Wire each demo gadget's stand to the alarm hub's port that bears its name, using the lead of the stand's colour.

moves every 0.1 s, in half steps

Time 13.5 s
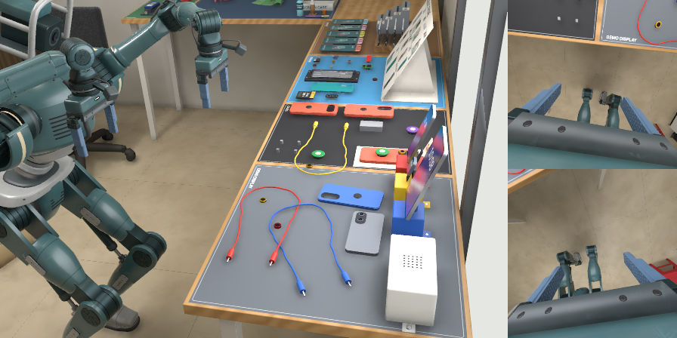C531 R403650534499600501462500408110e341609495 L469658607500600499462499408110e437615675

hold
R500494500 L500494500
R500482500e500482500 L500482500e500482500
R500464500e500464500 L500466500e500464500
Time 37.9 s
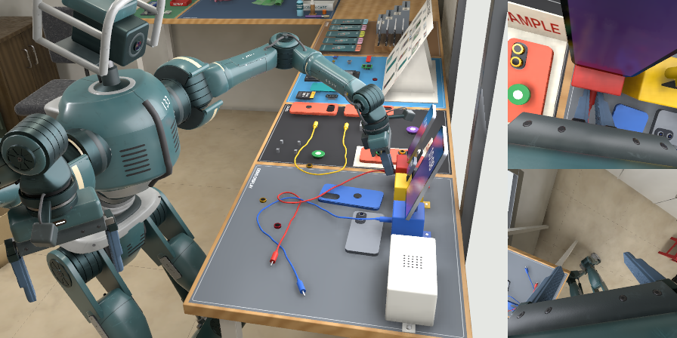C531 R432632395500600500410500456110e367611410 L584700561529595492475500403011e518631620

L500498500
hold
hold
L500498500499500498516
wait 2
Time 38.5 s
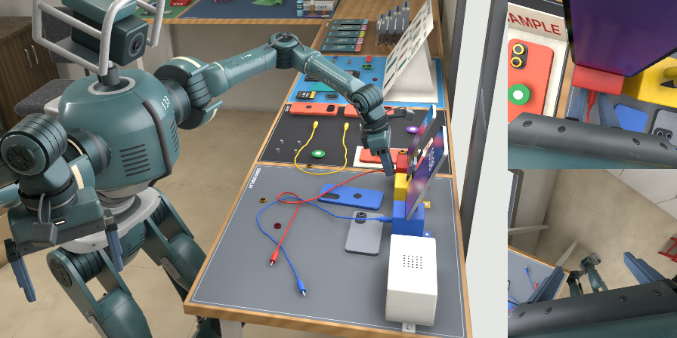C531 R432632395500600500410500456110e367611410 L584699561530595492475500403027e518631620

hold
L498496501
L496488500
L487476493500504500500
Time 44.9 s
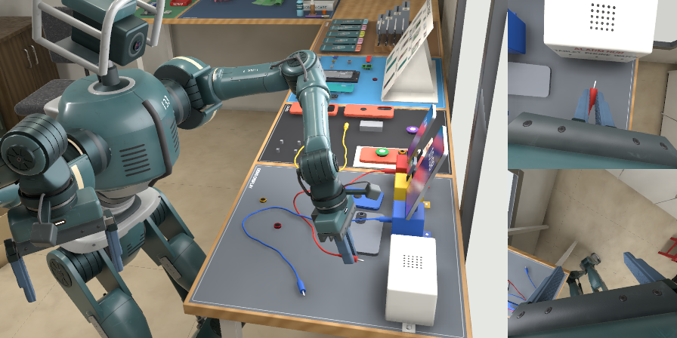C531 R432632394500600500410500456110e367611410 L543692463528595489464500407012e526619544

L543548461499470498500
L529538474499484498500
L516524487499494498500
L507512496
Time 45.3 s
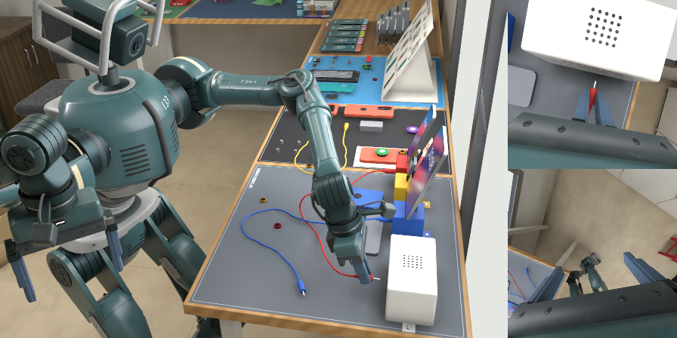C531 R432632394500600500410500456110e367611410 L549699458530595492475500403012e523627535

hold
L500502500
hold
L500500500
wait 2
L505498506
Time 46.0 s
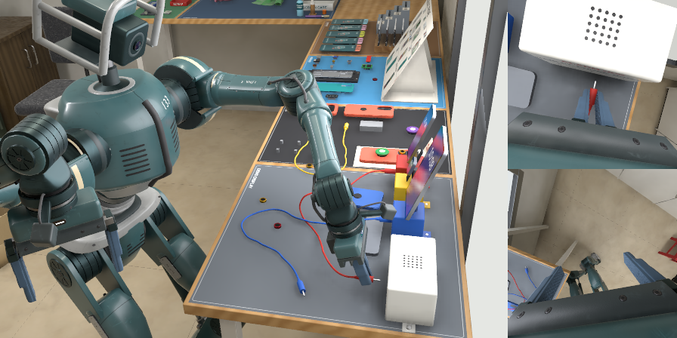C531 R432632394500600500410500456110e367611410 L549700459530595492475500403012e523627535

L511498512
L512498510
L511500504
L511500499
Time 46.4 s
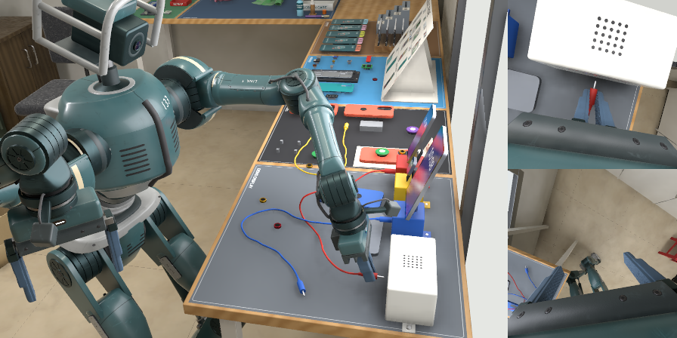C531 R432632394500600500410500456110e367611410 L551699460530595492474500403012e524627536

L511500499
L510500497
L512500496
L517500494
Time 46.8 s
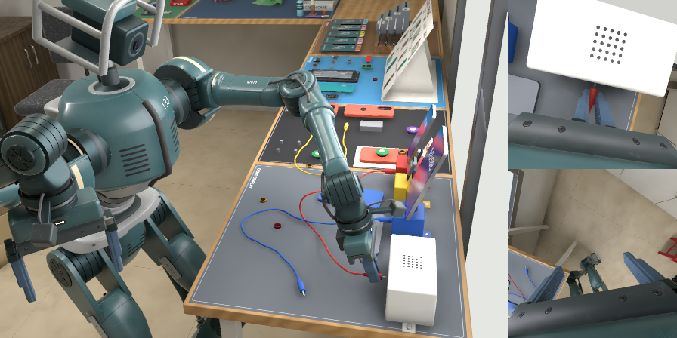C531 R432632394500600500410500456110e367611410 L554700460530595492475500403012e523628536

L521498494
L528498493
L529498492
L528498493
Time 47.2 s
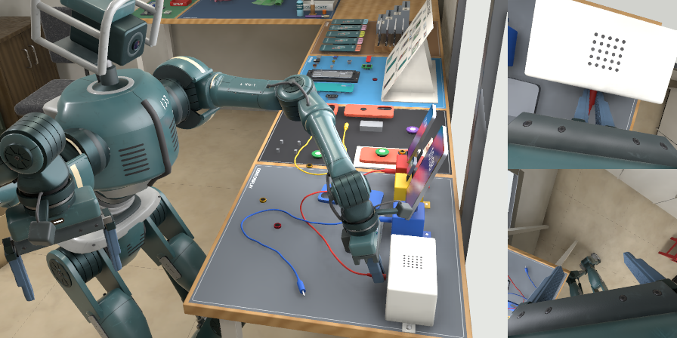C531 R431632395500600500410500456110e367611410 L556700459528596494475501403012e522630533

hold
L520500495
L512498496
L508498498
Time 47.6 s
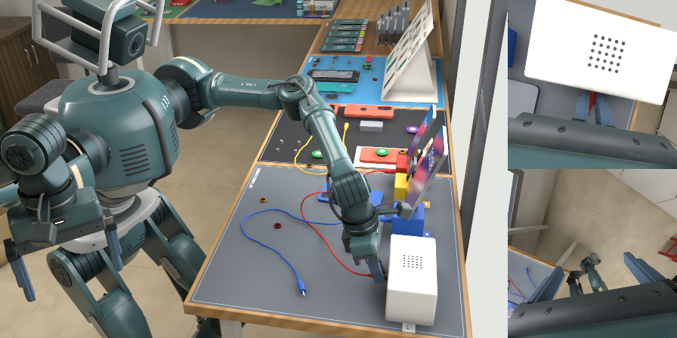C531 R432632395500600500410500456110e367611410 L556700459529595493475501403012e522630534

L505498497
hold
L504498498
hold
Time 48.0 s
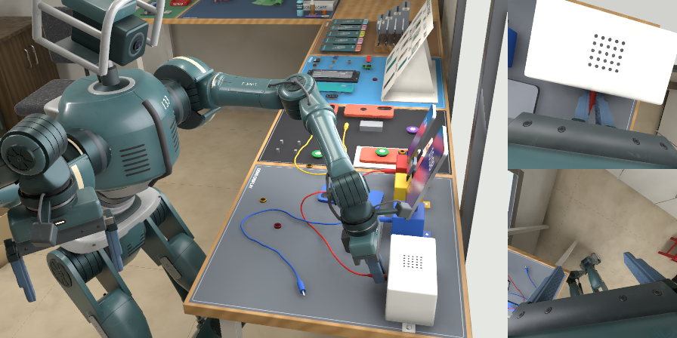C531 R432632394500600500410500456110e367611410 L556700459530595493475500403012e523629534

hold
L504498498499500498515
hold
hold
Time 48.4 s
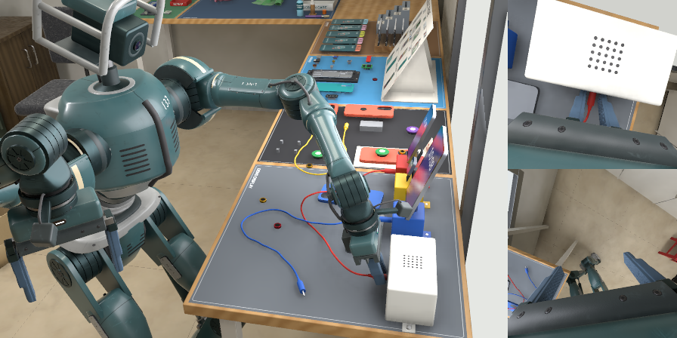C531 R432632394500600500410500456110e367611410 L557699459530595492475500403022e523629534

hold
L500500500
hold
L500496500
L498488501
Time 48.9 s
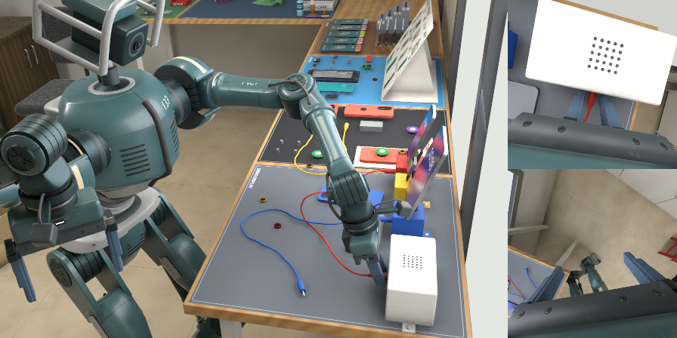C531 R432632394500600500410500456110e367611410 L557699459530595492475500403027e523629534

L487476502500508500500
L475466504500518500500
L462462505500530500500
L447468506501542502500
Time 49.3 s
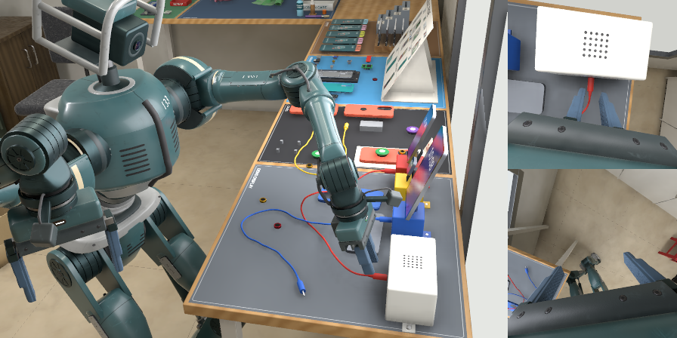C531 R432632394500600500410500456110e367611410 L550691460529595487458500409027e524624539

L438480506501550502500
L434490506500554500500
L432498507500556500500
L429500506501558502500e508492525
